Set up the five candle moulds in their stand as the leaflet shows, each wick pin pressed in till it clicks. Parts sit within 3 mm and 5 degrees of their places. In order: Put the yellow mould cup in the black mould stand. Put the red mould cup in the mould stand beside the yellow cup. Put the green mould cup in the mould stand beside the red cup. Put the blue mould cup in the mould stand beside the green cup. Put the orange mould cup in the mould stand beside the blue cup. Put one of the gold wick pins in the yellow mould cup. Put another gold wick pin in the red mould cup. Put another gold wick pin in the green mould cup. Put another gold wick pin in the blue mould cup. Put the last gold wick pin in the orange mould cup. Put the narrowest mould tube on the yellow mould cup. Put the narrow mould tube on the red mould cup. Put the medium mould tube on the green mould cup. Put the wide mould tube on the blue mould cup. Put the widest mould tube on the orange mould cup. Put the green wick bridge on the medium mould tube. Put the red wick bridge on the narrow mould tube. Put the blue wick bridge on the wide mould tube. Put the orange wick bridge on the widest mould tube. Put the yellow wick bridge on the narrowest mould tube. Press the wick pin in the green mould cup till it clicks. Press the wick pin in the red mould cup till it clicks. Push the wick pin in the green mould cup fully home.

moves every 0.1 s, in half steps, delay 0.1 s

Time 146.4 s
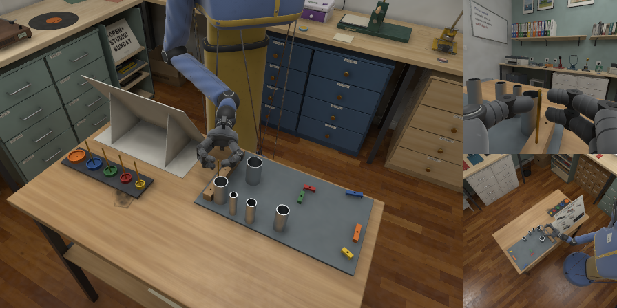C544 R497686433491500400400500509017t500480659i515519660m485519660e441679606

Rt500505500i500495500m500495500
Rt500506500
Ri500495500m500495500
Rt500504500i500495500m500495500
Rt500503500i500495500m500495500
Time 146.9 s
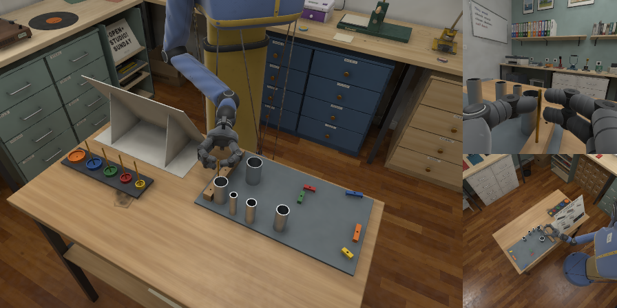C544 R497686433491500400400500509008t500485659i515515660m485515660e441679606

Rt500503500i500495500m500495500
Rt500504500i500495500m500494500
Rt500504500
R502494502t500502498i500497498m500497498
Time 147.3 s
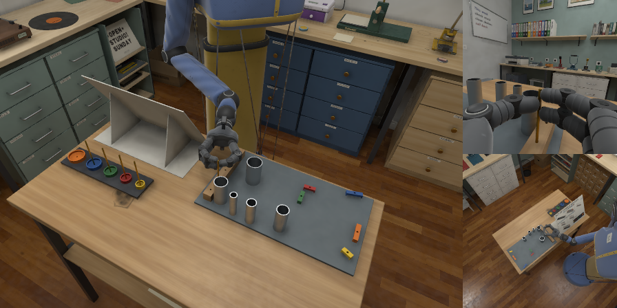C544 R497686433491500400400500509000t500488659i515509660m485509660e441679606

R502478502t500507494i500493495m500494495
R502456502t500513490i500489493m500490493
R502432498t500514490i500489493m500489493e493500493
R501416494502500502500t500515490i500488493m500488493e492502485
